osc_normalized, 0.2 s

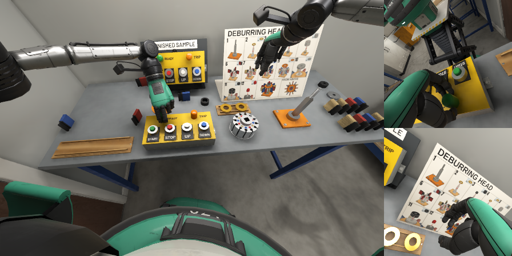R 595 -168 203, 1 1 -100, 100 1 1, 25, tips 15 27 125, 24 67 126, 6 67 126, -10 40 66, -21 39 59. L 430 184 74, -2 -1 -100, 88 47 -2, 24, tips 15 -26 124, 25 -66 125, 7 -65 124, -10 -43 56, -22 -41 51. Base. Head 9 49. Camera 121 11 465, 56 10 -82, 15 -99 -2

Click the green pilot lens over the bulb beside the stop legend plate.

[0.000, 0.000, 0.000, 0.000, 0.000, 0.000, 0.48, 0.000, 0.000, 0.000, 0.000, 0.000, 0.000, 0.000, 0.000, 0.000, 0.000, 0.000, 0.000, 0.000, 0.000, 0.000, 0.009, 0.002, 0.104, 0.000, 0.000, 0.000, 0.24, 0.003, 0.013, 0.000, -0.003, -0.013, -0.001, 0.001, -0.026, 0.003, 0.000, 0.005, 0.024, 0.000, 0.007, 0.021, 0.000, 0.000, 0.000, 0.000, 0.000]
